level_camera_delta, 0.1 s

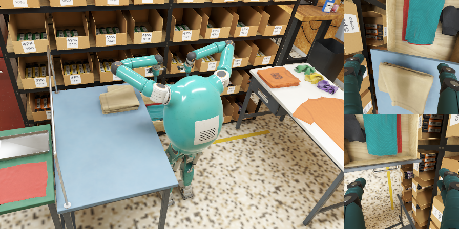R 217 1263 1947, -12 93 33, -32 -36 88, 126, tips 0 -75 145, 12 74 147, -12 74 147. L -21 1264 1869, -12 93 34, 31 36 -88, 126, tips 0 75 146, 12 -74 147, -12 -74 147. Base. Camera 2279, 6 65 76, 100 -10 0

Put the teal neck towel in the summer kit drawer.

R506489501501501500500t500500501i500499500m500500500 L500488500t500500500i500501500m500500500 B500500500
